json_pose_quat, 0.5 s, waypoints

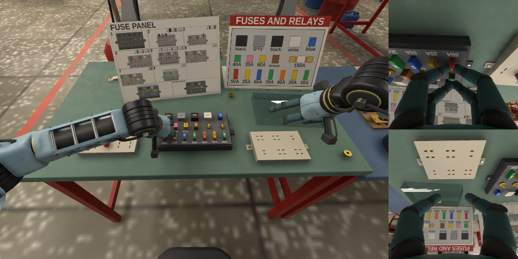R 474 -296 169, 50 1 -87, -2 100 0, 41, tips 18 -29 131, 19 29 131, -19 66 131, -19 -66 131. L 503 106 61, 51 -6 -86, 0 100 -7, 2, tips 18 7 129, 19 -11 130, -19 -4 130, -19 5 130. Base. Head 0 52. Camera 127 -1 541, 62 0 -78, 0 -100 0
{"right": {"position": [0.474, -0.296, 0.169], "rotation": [0.259, -0.008, 0.966, 0.002], "gripper": 0.041, "thumb": [0.018, -0.029, 0.131], "index": [0.019, 0.029, 0.131], "middle": [-0.019, 0.066, 0.131], "ring": [-0.019, -0.066, 0.131]}, "left": {"position": [0.503, 0.106, 0.061], "rotation": [0.265, -0.010, 0.964, -0.034], "gripper": 0.002, "thumb": [0.018, 0.007, 0.129], "index": [0.019, -0.011, 0.130], "middle": [-0.019, -0.004, 0.130], "ring": [-0.019, 0.005, 0.130]}, "base": [0.000, 0.000, 0.000], "head": [-0.001, 0.899]}

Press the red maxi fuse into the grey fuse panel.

{"right": {"position": [0.474, -0.296, 0.170], "thumb": [0.018, -0.030, 0.131], "index": [0.019, 0.028, 0.131]}, "left": {"position": [0.503, 0.106, 0.065], "rotation": [0.266, -0.010, 0.963, -0.032], "gripper": 0.000, "thumb": [0.019, -0.006, 0.122], "index": [0.019, 0.010, 0.118], "middle": [-0.019, 0.017, 0.116], "ring": [-0.019, -0.016, 0.116]}}
